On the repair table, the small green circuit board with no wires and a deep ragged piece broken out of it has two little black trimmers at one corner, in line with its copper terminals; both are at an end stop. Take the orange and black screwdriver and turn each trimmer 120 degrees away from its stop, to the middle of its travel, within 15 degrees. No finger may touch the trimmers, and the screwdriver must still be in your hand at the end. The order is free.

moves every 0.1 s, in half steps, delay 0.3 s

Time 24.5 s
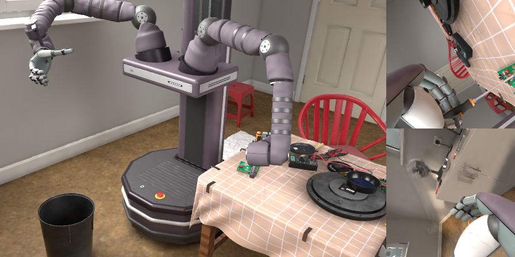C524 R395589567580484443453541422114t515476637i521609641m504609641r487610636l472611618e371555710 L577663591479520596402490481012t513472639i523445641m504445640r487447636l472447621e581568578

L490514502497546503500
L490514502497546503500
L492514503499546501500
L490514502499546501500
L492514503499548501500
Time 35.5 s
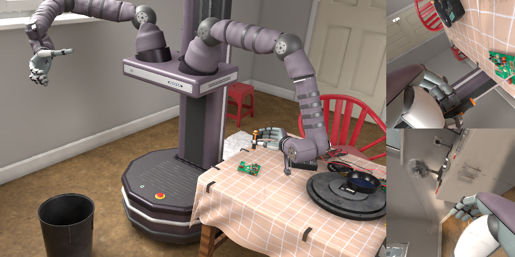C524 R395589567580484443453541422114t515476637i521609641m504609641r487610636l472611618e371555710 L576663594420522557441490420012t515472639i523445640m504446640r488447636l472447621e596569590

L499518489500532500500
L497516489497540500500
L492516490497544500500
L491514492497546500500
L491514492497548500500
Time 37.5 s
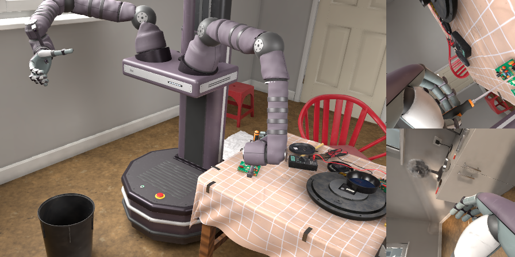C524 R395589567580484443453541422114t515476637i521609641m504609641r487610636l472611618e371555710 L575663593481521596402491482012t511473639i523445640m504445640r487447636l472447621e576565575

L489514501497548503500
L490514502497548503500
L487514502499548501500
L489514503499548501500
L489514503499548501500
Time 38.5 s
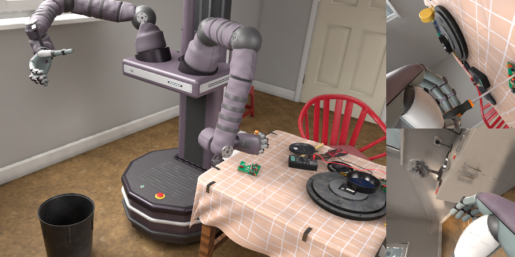C524 R395589567580484443453541422114t515476637i521609641m504609641r487610636l472611618e371555710 L574663593546520587413491548012t511472639i523445640m504445640r487447636l472447621e555560568

L492514509499548501500
L493514510499548501500
L493514510500548503500
L495514509500548503500
L496516510500548503500
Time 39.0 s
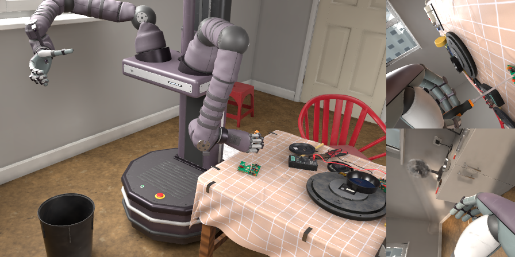C524 R395589567580484443453541422114t515476637i521609641m504609641r487610636l472611618e371555710 L573663593572520566434491574012t511472639i523445640m504445640r487447636l472447621e544561566

L496516510500548503500
L496514510500548503500
L498514509501548501500
L499514510501540501500
L500516508501532501500
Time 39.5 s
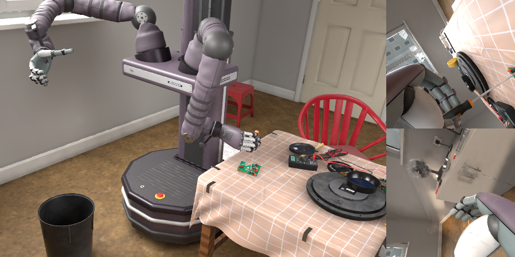C524 R395589567580484443453541422114t515476637i521609641m504609641r487610636l472611618e371555710 L573663594590521539462491592012t511472639i523445640m504445640r487447636l472447621e532566565

L502514504500520503500
hold
hold
hold
L504514498501494501500e494488500
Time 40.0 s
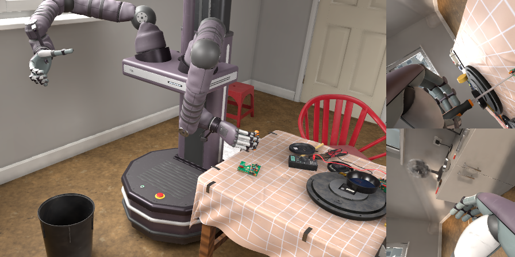C524 R395589567580484443453541422114t515476637i521609641m504609641r487610636l472611618e371555710 L573663594596521520482491598012t512472639i523445640m504445640r487447636l472447621e525571565

L504512498500488503500
L505508494500478503500
L505504494500474503500
L505498494501478501500
L505490497501486501500
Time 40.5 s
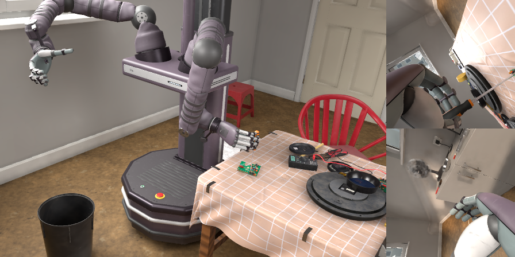C524 R395589567581484443453541422114t515476637i521609641m504609641r487610636l472611618e371555710 L573663594595521525476491597012t512473639i523445640m504445640r487447636l472447621e528570565

L504480498
L504470501
L503456500
L504446501
L504446498
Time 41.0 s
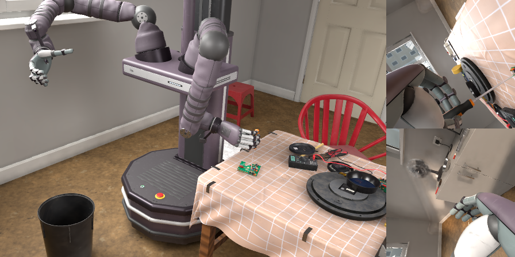C524 R395589567581484443453541422114t515476637i521609641m504609641r487610636l472611618e371555710 L573660594591521535466490594012t513473639i523445640m504445640r488447636l472447621e532562565

L506458500
L504476498e488472508
Le486486504
hold
hold
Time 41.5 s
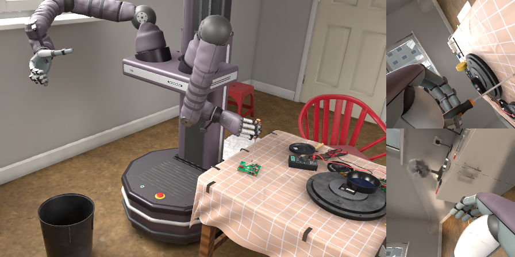C524 R395589567581484443453541422114t515476637i521609641m504609641r487610636l472611618e371555710 L573649594591521535466490594012t513473639i523445640m504445640r488447636l472447621e533551567

hold
hold
hold
L507506498
hold
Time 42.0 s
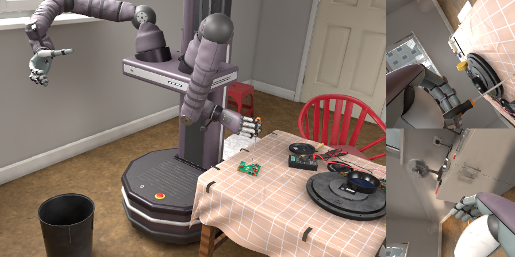C524 R395589567581484443453541422114t515476637i521609641m504609641r487610636l472611618e371555710 L573649594591521535466490594012t513473639i523445640m504445640r488447636l472447621e534551567

hold
hold
hold
hold
hold
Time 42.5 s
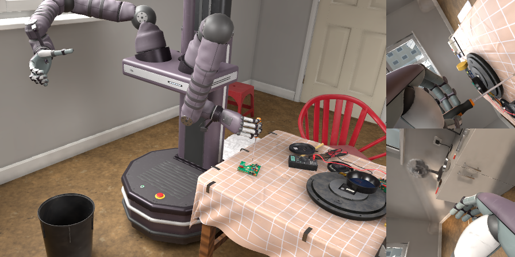C524 R395589567581484443453541422114t515476637i521609641m504609641r487610636l472611618e371555710 L573649594591521535466490594012t513473639i523445640m504445640r488447636l472447621e534551567

hold
hold
hold
hold
hold
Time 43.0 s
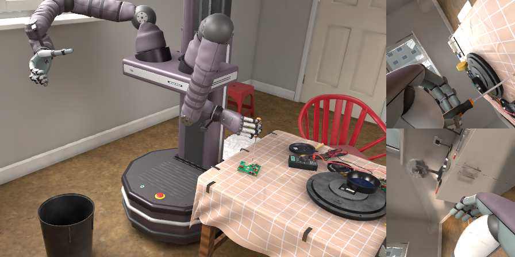C524 R395589567581484443453541422114t515476637i521609641m504609641r487610636l472611618e371555710 L573649594591521535466490594012t513473639i523445640m504445640r488447636l472447621e534551567

hold
hold
hold
hold
hold
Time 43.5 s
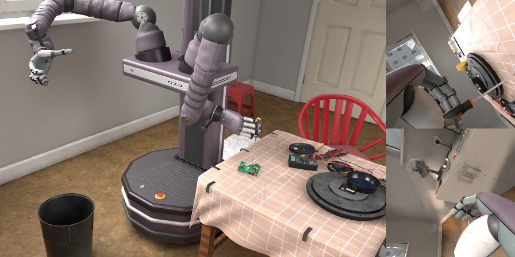C524 R395589567581484443453541422114t515476637i521609641m504609641r487610636l472611618e371555710 L573649594591521535466490594012t513473639i523445640m504445640r488447636l472447621e534551567

hold
hold
hold
hold
hold
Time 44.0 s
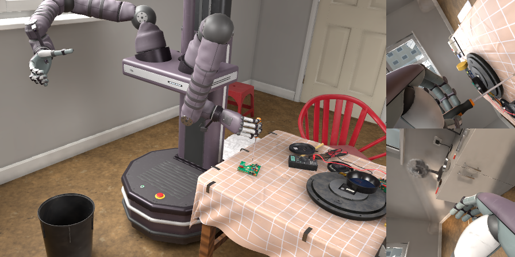C524 R395589567581484443453541422114t515476637i521609641m504609641r487610636l472611618e371555710 L573649594591521535466490594012t513473639i523445640m504445640r488447636l472447621e534551567

done
